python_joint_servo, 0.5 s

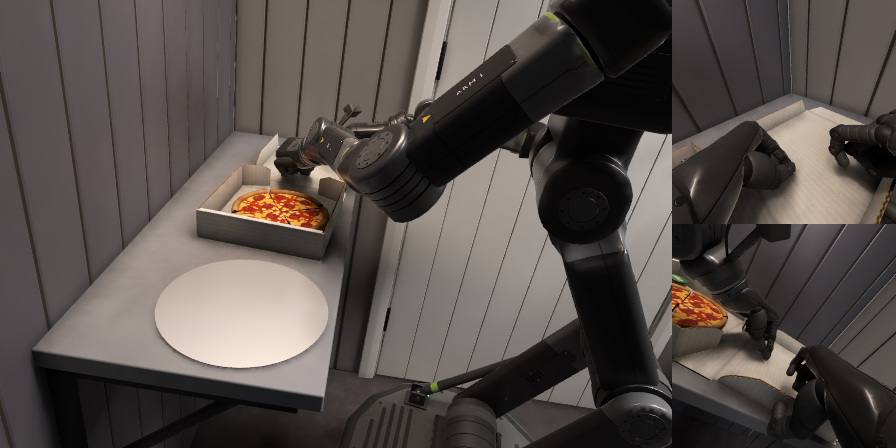R joints -19 13 0 114 22 -36 -3, 389 -220 825, 36 15 -92, 92 9 38, 26, tips 17 18 106, 16 75 108, 6 43 74, -10 40 66, -21 39 60. L joints 39 6 -73 70 17 -27 69, 464 -164 815, -3 -57 -82, -95 27 -15, 0, tips 20 -43 124, 16 -52 126, 6 -45 63, -10 -43 56, -22 -42 51. Torso joints 385. Base. Camera 161 826 1248, 19 -86 -47, -96 -27 12
right.servo_j([-0.331, 0.230, -0.001, 1.994, 0.379, -0.625, -0.059])
right.gripper.move(0.026)
right.move_thumb(0.017, 0.018, 0.106)
right.move_index(0.016, 0.075, 0.108)
right.move_middle(0.006, 0.043, 0.074)
right.move_ring(-0.010, 0.040, 0.066)
right.move_little(-0.021, 0.039, 0.060)
left.servo_j([0.686, 0.103, -1.280, 1.218, 0.304, -0.477, 1.206])
left.gripper.move(0.000)
left.move_thumb(0.020, -0.043, 0.124)
left.move_index(0.016, -0.052, 0.126)
left.move_middle(0.006, -0.045, 0.063)
left.move_ring(-0.010, -0.043, 0.056)
left.move_little(-0.022, -0.042, 0.051)
torso.move(0.385)
base.move(0.000, 0.000, 0.000)

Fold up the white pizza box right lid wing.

right.servo_j([-0.240, 0.210, -0.005, 1.969, 0.347, -0.757, -0.027])
right.gripper.move(0.021)
right.move_thumb(0.017, 0.022, 0.104)
right.move_index(0.016, 0.074, 0.107)
left.servo_j([0.678, 0.093, -1.294, 1.186, 0.309, -0.476, 1.202])
left.move_thumb(0.016, -0.053, 0.120)
left.move_index(0.019, -0.039, 0.120)
